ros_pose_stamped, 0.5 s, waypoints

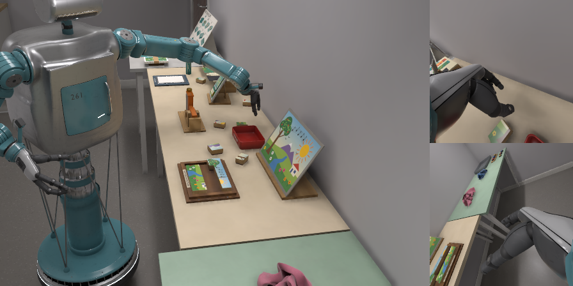R 385 -275 156, 44 82 -36, 71 -56 -41, 96, tips 15 -12 123, 21 106 124, 4 106 125. L 463 668 82, 25 10 -96, 36 -93 0, 28, tips 15 -17 124, 16 -77 125, 7 -43 74. Base. Camera 1398 -843 842, -54 70 -47, 78 63 3
right_pose: {position: {x: 0.3855, y: -0.2752, z: 0.1558}, orientation: {x: -0.787, y: -0.252, z: -0.404, w: 0.393}}
right_gripper: {position: 0.0960}
right_thumb: {thumb_x: 0.0150, thumb_y: -0.0120, thumb_z: 0.1231}
right_index: {index_x: 0.0212, index_y: 0.1056, index_z: 0.1243}
right_middle: {middle_x: 0.0040, middle_y: 0.1063, middle_z: 0.1253}
left_pose: {position: {x: 0.4625, y: 0.6682, z: 0.0819}, orientation: {x: -0.974, y: -0.182, z: -0.133, w: 0.027}}
left_gripper: {position: 0.0281}
left_thumb: {thumb_x: 0.0151, thumb_y: -0.0170, thumb_z: 0.1245}
left_index: {index_x: 0.0156, index_y: -0.0767, index_z: 0.1254}
left_middle: {middle_x: 0.0066, middle_y: -0.0434, middle_z: 0.0738}
base: {forward: 0.0000, left: 0.0000, turn_left: 0.000}

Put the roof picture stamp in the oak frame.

right_pose: {position: {x: 0.3854, y: -0.2754, z: 0.1558}, orientation: {x: -0.787, y: -0.252, z: -0.404, w: 0.392}}
left_pose: {position: {x: 0.3300, y: 0.8072, z: 0.0779}, orientation: {x: -0.951, y: -0.289, z: -0.106, w: 0.032}}
left_gripper: {position: 0.0282}
left_thumb: {thumb_x: 0.0153, thumb_y: -0.0162, thumb_z: 0.1245}
left_middle: {middle_x: 0.0067, middle_y: -0.0433, middle_z: 0.0734}
base: {forward: 0.0000, left: 0.0001, turn_left: 0.000}
